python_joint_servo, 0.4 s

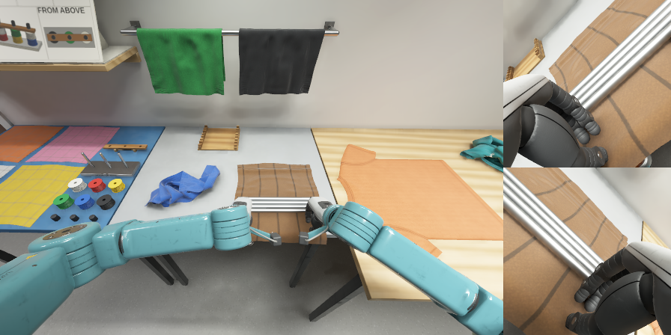R joints 32 38 -46 126 11 -87 55, 463 -173 776, 2 0 -100, 100 -1 2, 14, tips 16 32 124, 21 62 125, 4 61 125. L joints 60 19 -80 112 14 -95 81, 461 20 775, 2 0 -100, -100 1 -2, 15, tips 15 -31 124, 21 -61 126, 4 -61 125. Torso joints 233. Base. Head 0 45. Camera 180 0 1289, 71 0 -71, 0 -100 0
right.servo_j([0.558, 0.659, -0.796, 2.199, 0.191, -1.511, 0.962])
right.gripper.move(0.014)
right.move_thumb(0.016, 0.032, 0.124)
right.move_index(0.021, 0.062, 0.125)
right.move_middle(0.004, 0.061, 0.125)
left.servo_j([1.045, 0.334, -1.395, 1.961, 0.243, -1.651, 1.411])
left.gripper.move(0.015)
left.move_thumb(0.015, -0.031, 0.124)
left.move_index(0.021, -0.061, 0.126)
left.move_middle(0.004, -0.061, 0.125)
torso.move(0.233)
base.move(0.000, 0.000, 0.000)
head.move(0.001, 0.785)

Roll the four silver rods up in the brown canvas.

right.servo_j([0.553, 0.661, -0.797, 2.203, 0.188, -1.510, 0.965])
right.gripper.move(0.017)
right.move_thumb(0.015, 0.029, 0.124)
right.move_middle(0.004, 0.062, 0.125)
left.servo_j([1.042, 0.334, -1.397, 1.964, 0.239, -1.655, 1.413])
left.gripper.move(0.016)
left.move_thumb(0.015, -0.030, 0.125)
head.move(0.003, 0.784)
